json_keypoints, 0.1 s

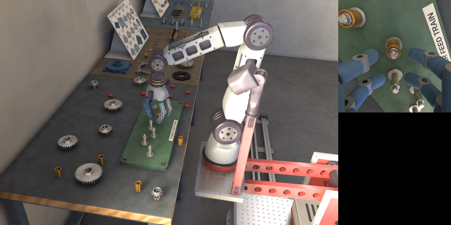R 616 54 63, 0 0 -100, -90 44 0, 39, tips 18 -28 147, 18 27 147, -18 21 146, -18 -22 145. Base. Camera 403 1161 826, 12 -82 -55, -99 -17 3
{"arm": {"points": [615.8, 54.0, 183.4, 642.1, 41.3, 63.4, 589.5, 66.9, 63.5], "thumb": [18.4, -28.1, 146.7], "index": [18.4, 26.5, 146.7], "middle": [-18.4, 21.3, 145.5], "ring": [-18.4, -21.5, 145.5]}, "base": [0.0, 0.0, 0.000]}

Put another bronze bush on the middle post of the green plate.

{"arm": {"points": [616.9, 86.0, 207.4, 648.1, 70.2, 87.4, 585.6, 102.1, 87.5], "thumb": [18.4, -33.2, 146.6], "index": [18.4, 33.0, 146.5], "middle": [-18.4, 32.5, 146.5], "ring": [-18.4, -31.8, 146.4]}, "base": [0.0, 0.3, 0.000]}
